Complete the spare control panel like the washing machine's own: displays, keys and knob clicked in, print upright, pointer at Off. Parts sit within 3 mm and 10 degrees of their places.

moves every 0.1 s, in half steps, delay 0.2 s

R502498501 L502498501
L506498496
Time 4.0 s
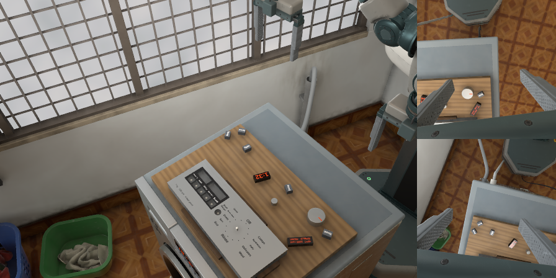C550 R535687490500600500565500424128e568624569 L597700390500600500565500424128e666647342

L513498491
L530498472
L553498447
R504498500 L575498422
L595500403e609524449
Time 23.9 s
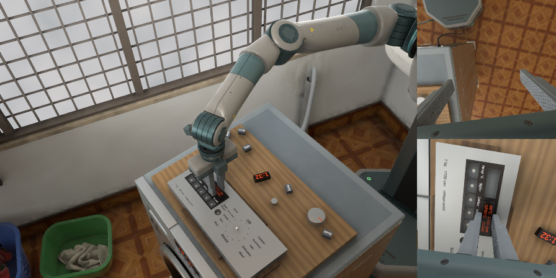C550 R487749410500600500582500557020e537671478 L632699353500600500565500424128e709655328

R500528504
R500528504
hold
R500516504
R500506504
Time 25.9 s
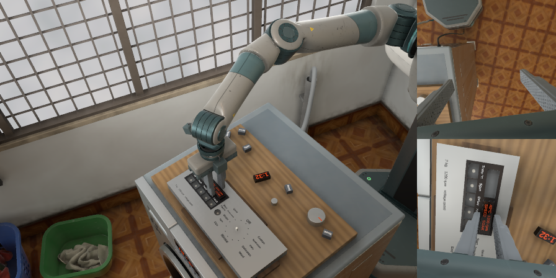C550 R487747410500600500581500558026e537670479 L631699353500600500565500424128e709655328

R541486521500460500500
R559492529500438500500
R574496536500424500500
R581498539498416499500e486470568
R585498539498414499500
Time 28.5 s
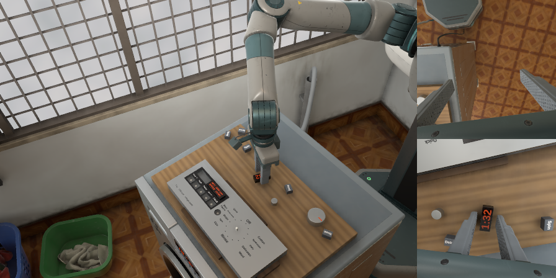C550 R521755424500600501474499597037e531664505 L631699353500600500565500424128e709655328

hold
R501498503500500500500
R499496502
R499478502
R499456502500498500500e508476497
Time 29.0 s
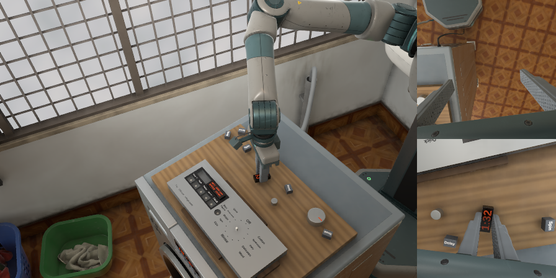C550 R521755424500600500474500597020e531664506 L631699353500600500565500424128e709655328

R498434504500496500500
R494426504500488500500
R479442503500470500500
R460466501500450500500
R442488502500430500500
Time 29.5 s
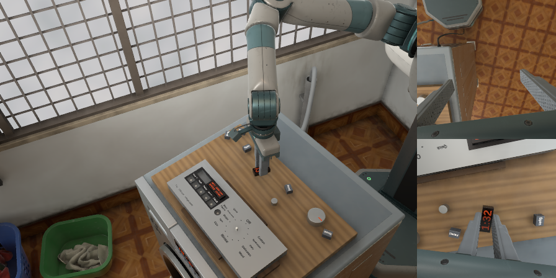C550 R519743424500600500464500593020e533659507 L632699353500600500565500424128e709655328

R432498500500418500500
R428500502500410500500
R429498501499408502500
R427498502499406502500
R427498502499406502500e499526469
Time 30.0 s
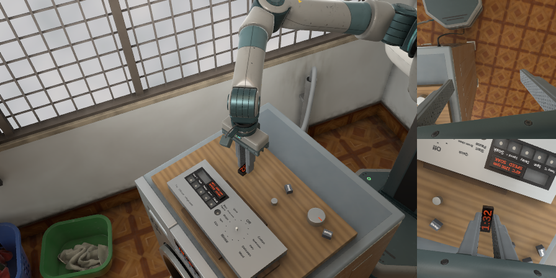C550 R504742424501600500416501555020e531665505 L631700353500600500565500424128e709655328

R427500502499406502500e501524465
R428500500499406502500
R427498502499406502500
R427498502499408502500
R431500501499412502500
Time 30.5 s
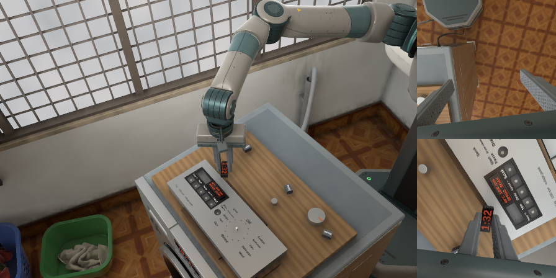C550 R488742424501600500401501489020e531670499 L631699353500600500565500424128e709655328

R437502502499420502500
R453506501499438502500
R468512503501458503500
R486514502501478503500
R495510502
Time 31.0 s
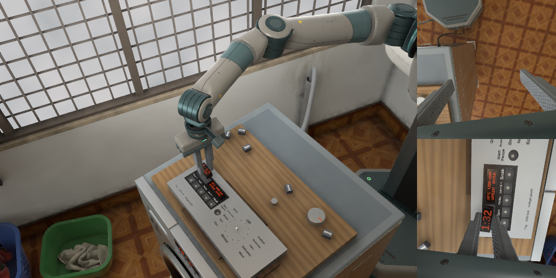C550 R477744423500600500417500444020e532675489 L631700353500600500565500424128e709655328

hold
R501502503
hold
hold
hold
R503506503
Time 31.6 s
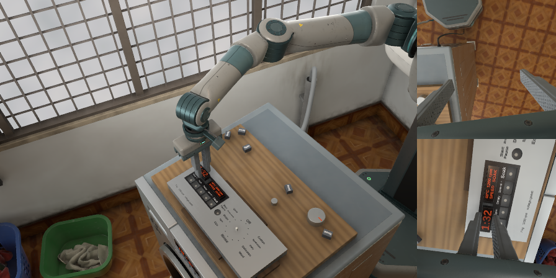C550 R477745423500600500418500443020e533676489 L631699353500600500565500424128e709655328

R505512504
R505516504
R503516503
R501514503
R501512503
R501514503
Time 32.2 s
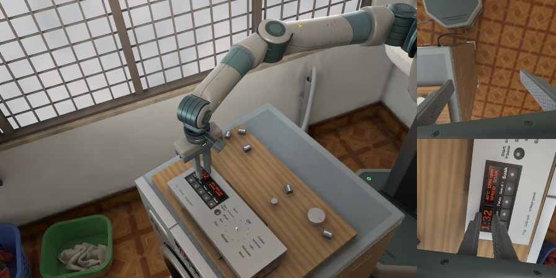C550 R477748423500600500418500442020e532678489 L631699353500600500565500424128e709655328

R503518503
R501520503
R501526503
R501528503
R501530503
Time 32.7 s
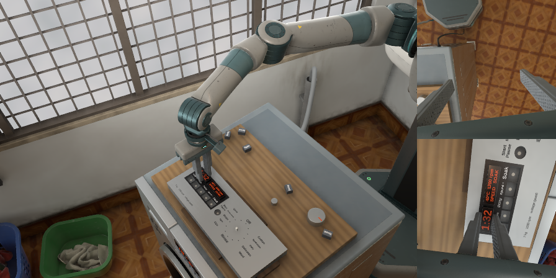C550 R477750423499600500418499443020e532679489 L632699353500600500565500424128e709655328

hold
hold
R502518505
R502508505
R502502505
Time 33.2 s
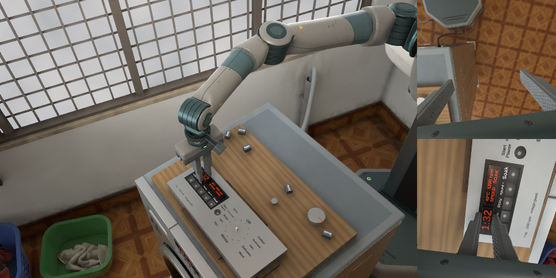C550 R477750423499600500418499443020e532679488 L632700353500600500565500424128e709655328

R502496505
hold
hold
hold
R503496503501498498510
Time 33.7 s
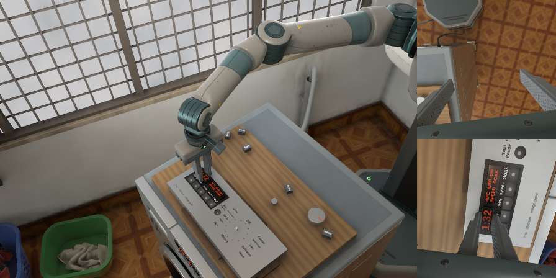C550 R477750423499600500418500443020e532679490 L631700353500600500565500424128e709655328

R503496503501498498506
hold
R501498503500500500500
R501496503
R501488503
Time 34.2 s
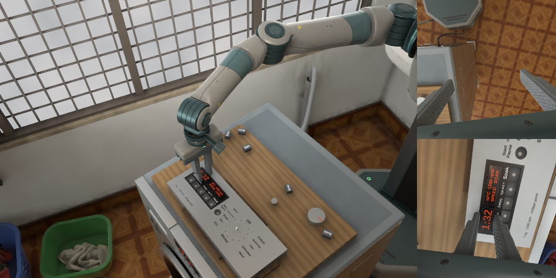C550 R477749423500600500419500442026e532679489 L631699353500600500565500424128e709655328

R502480505500502500500
R504474511500504500500
R511474529500514500503
R522480557500528500500
R535488591500544500500e481472619
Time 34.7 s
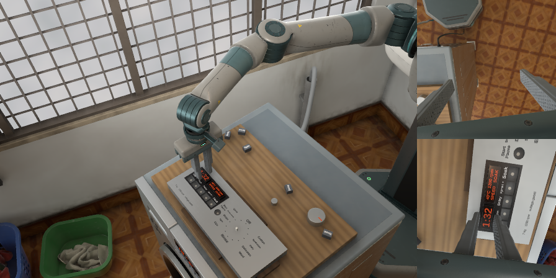C550 R478746424500600500417500444029e532677491 L631700353500600500565500424128e709655328

R547496618498560499500e482472650
R555498635498570499500e489476662
R559500644499574497500e498484662
R559500639499572497500
R554502631499568497500
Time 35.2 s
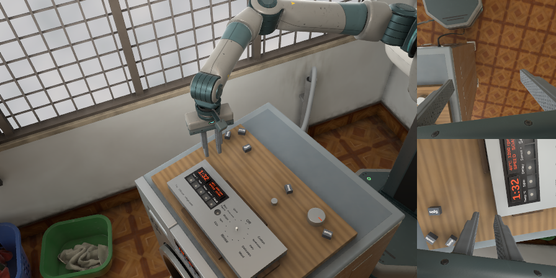C550 R487744447499600500401499483029e529671522 L631699353500600500565500424128e709655328

R545508604501556498500
R532514574501540498500
R518516541502522496500
R509516519
R506512507
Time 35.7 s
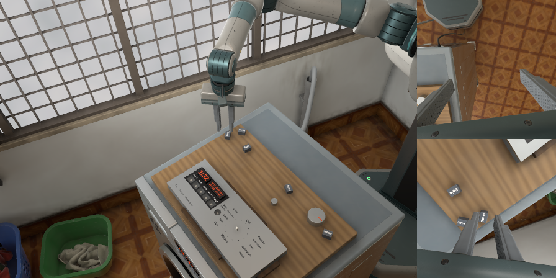C550 R495746468499600500402499520029e532671545 L631699353500600500565500424128e709655328

R503506503
hold
hold
hold
hold
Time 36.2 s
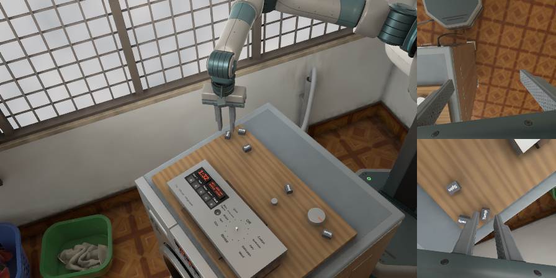C550 R496748468501600500402500521029e532672545 L631699353500600500565500424128e709655328

R503500499
hold
hold
R502498501
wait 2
R504506502499502502500
R505516503
R505528503
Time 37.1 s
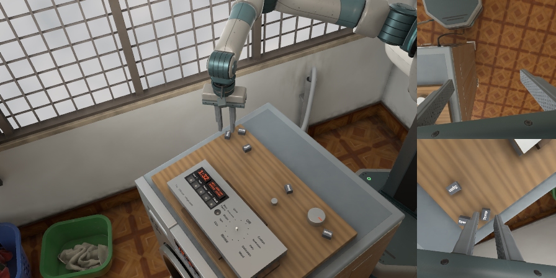C550 R496748468501600500402500521029e532672545 L631699353500600500565500424128e709655328

R504534502500502500500
R504532502
R502524501
hold
R502502501500500500471
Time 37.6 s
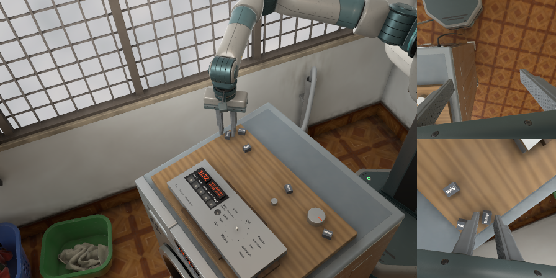C550 R497755468500600500403500523029e531675545 L631699353500600500565500424128e709655328

hold
hold
hold
R501496503
R501478503
R502456501e503480497
